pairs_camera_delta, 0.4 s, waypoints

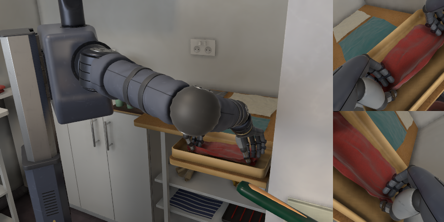R 267 150 1019, 24 93 28, 42 -36 83, 14, tips 15 33 124, 21 62 125, 4 62 125, -13 63 121, -27 63 109. L 101 121 1102, 19 96 21, -74 28 -61, 14, tips 15 -33 124, 21 -62 125, 4 -62 125, -13 -62 122, -28 -63 109. Base. Camera 1421, -3 -93 -37

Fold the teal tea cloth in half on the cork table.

R: position x=-7 y=+5 z=-16 rotation rx=-5.5 ry=-0.9 rz=+2.6 grip=+5 thumb thumb_x=+0 thumb_y=-3 thumb_z=+0 index index_x=+0 index_y=+2 index_z=+0 middle middle_x=+0 middle_y=+1 middle_z=+0 ring ring_x=+0 ring_y=+1 ring_z=+0 little little_x=+0 little_y=+4 little_z=+0 | L: position x=-10 y=+5 z=-14 rotation rx=-4.3 ry=-1.5 rz=+4.1 grip=+5 thumb thumb_x=+0 thumb_y=+3 thumb_z=+1 index index_x=+0 index_y=-2 index_z=+0 middle middle_x=+0 middle_y=-1 middle_z=+0 ring ring_x=+0 ring_y=-2 ring_z=+0 little little_x=+1 little_y=-3 little_z=+0
